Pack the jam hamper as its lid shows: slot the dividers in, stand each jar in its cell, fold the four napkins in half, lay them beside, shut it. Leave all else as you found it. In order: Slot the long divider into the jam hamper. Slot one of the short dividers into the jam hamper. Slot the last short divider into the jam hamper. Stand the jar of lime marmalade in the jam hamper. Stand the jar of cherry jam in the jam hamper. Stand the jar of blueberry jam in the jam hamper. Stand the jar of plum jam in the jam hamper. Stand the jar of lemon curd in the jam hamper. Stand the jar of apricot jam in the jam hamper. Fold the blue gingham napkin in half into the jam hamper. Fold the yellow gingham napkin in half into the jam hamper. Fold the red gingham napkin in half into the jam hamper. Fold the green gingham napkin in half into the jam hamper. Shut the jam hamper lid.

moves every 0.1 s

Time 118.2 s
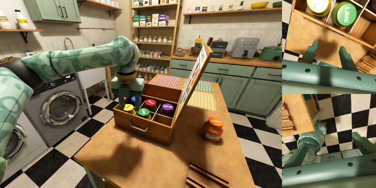C529 R602555246497600495591500458110e611495176 L490567338503600504597498478050e417524322 E525530

L502496488495490503500
L501497491497493502500
L501498495499496501500
hold
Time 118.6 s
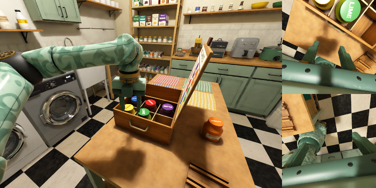C529 R602555246497600495591500458110e611495176 L491566335499600501599501487050e420520321 E525530

hold
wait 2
R502499499501501500500
R506499499503503501500
R510500499505505502500
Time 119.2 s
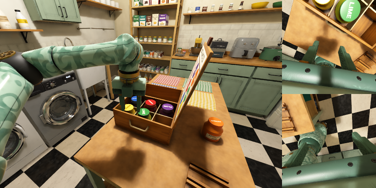C529 R604555245497600497590502456110e611496175 L491566335500600500599500487050e420520321 E525530

R514500499506506503500
R517501498507507504500
R519503499509508505500
R520506501510509506500
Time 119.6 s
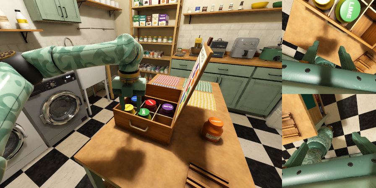C529 R610556245491599508585512448110e614506168 L491566335500600500599500487050e420520321 E525530

R520509503510509508500e513539487
R519513507510508509500e516547491
R516516513510507509500e517549498
R512518519509505509500e517548506
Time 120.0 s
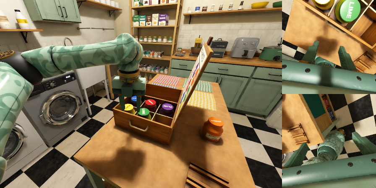C529 R618561249480595525575531442110e620524164 L491565334500600501599500487050e420520321 E525530

R507520526508503509500e517547515
R501520534507500508500e517543526
R495518542506497506500
R489514547505496504500e515532543
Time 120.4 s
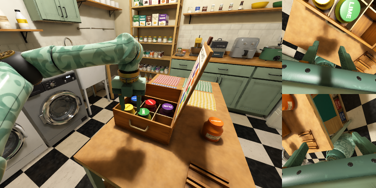C529 R619569262469589534570546445110e628544175 L491565334500600501599500487050e420520321 E525530

R483510551504494501500e511517547
R478504556503493498500e509506556
R475501556501492495500e506500559
R477499551500493492500e502492555
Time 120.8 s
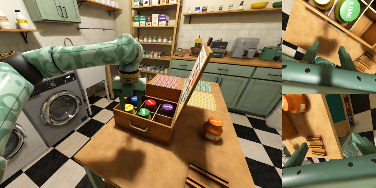C529 R611572285466588533576546454110e632548198 L491566335500600501599501487050e420520321 E525530

R479495547499495489500e498483552
R482491543499497486500e493476550
R485489539500498484500e490472545
R489488534500498483500e488470538
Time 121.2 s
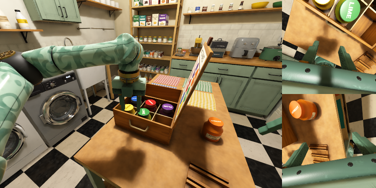C529 R603570303482594530586530458110e629539219 L491566335500600501599501487050e420520321 E525530

R494487529500500484500e487470531
R498485524501501485500e486471526
R500485519502501486500e487473519
R501485515502501487500e488477515
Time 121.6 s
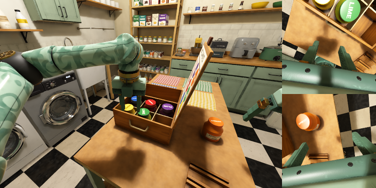C529 R601564314503595530590510458110e623527231 L491566334500600501599501487050e420520321 E525530

R501488511501501490500e490482511
R501491507501501493500e493488507
R501494503501501496500e497493502
hold
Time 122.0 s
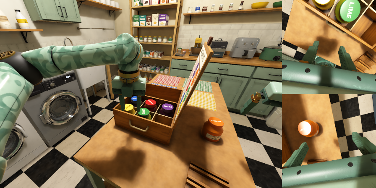C529 R602560318514594531590500457110e620521234 L491566334500600501599501487050e420520321 E525530

hold
R499500501500500500497
R495504506
R490508512500500500493
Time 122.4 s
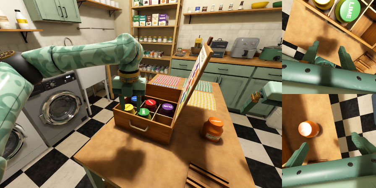C529 R601561319514594531590500457107e620521235 L491565334500600501599501487050e420520321 E525530

R486513519
R482517524500500500494
R480519526
R480518527500499500494
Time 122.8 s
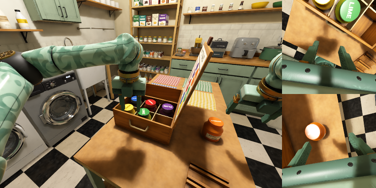C529 R594568328515594530590500457094e614524245 L491566334500600501599501487050e420520321 E525530

R481518527
R481518526501500500497
R484514520
R489510514
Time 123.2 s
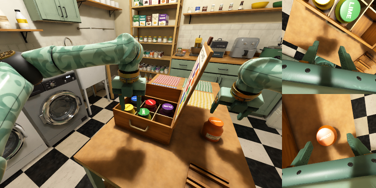C529 R587575339514594530590500457085e607527255 L491566334500600501599501487050e420520321 E525530

R495504507
hold
hold
hold
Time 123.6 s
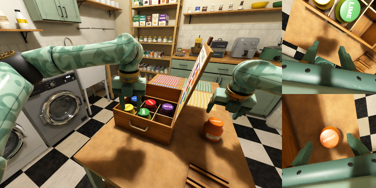C529 R586576341514594531590500457085e605528257 L491566334500600501599501487050e420520321 E525530

hold
hold
R500499499
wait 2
R499507499500500499497
R498516500500500499495
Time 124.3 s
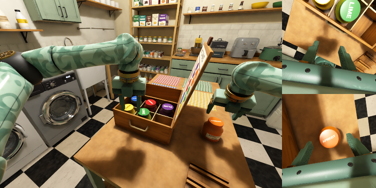C529 R585578341515594531590499457080e605529257 L491566334500600501599500487050e420520321 E525530

R497521500
R498520500500500500496
R499520499
R499518499
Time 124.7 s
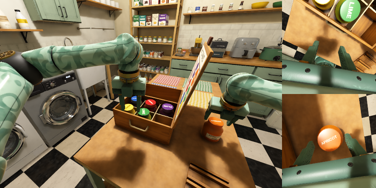C529 R585587341515594530590499457076e606533257 L491566334500600501599500487050e420520321 E525530

R500511499
R500503500
hold
hold
R500500499500500500460
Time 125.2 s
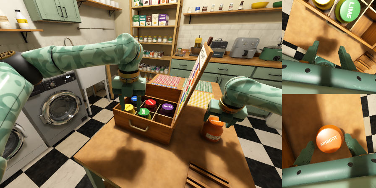C529 R585589341515594531590499457076e606535257 L491566334500600501599500487050e420520321 E525530

R500500499500500500460
R500499499500500500460
R500499499500500500490
R500499499500500500490
R500499499500500500490
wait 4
R499490499
R499480496501499500500
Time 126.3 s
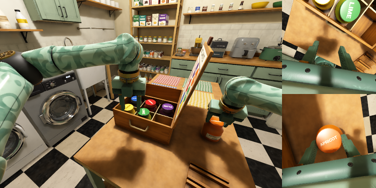C529 R585589341515594530590499457059e606535257 L491566334500600500599501487050e420520321 E525530

R498469488501498501500
R498464478501496500500
R497466471501494500500
R497469468501493500500
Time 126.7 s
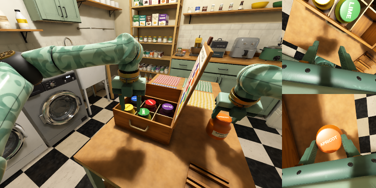C529 R584576333513594532593500462059e611528251 L491565334500600500599500487050e420520321 E525530

R497472466500493500500
R496471466500493500500
R496472466500492500500
R495473465500492500500
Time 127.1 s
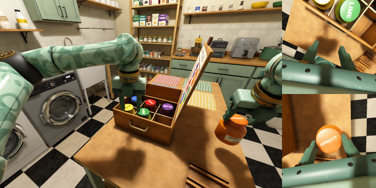C529 R583566321510594533596500471059e617522240 L491566334500600500599500487050e420520321 E525530

R491477463500491500500
R487482462500490500500
R484486462501489500500
R483488462501488500500
